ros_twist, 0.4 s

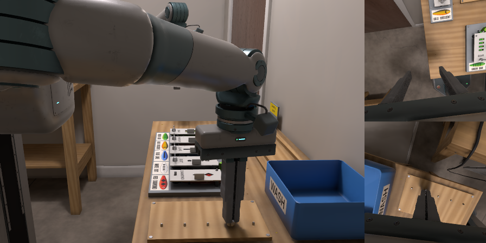R 535 -394 23, 0 0 -100, -99 -17 0, 2. L 449 323 135, 0 0 -100, 2 -100 0, 80. Base. Camera 427 -909 350, 4 96 -28, 100 -4 0

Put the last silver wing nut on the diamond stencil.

right_twist: {linear: {x: -0.046, y: 0.078, z: 0.095}, angular: {x: 0.00, y: 0.00, z: 0.04}}
right_gripper: {position: 0.000}
left_twist: {linear: {x: 0.000, y: 0.000, z: 0.000}, angular: {x: 0.00, y: 0.00, z: 0.00}}
left_gripper: {position: 0.080}
cmd_vel: {linear: {x: 0.000, y: 0.000}, angular: {z: 0.000}}
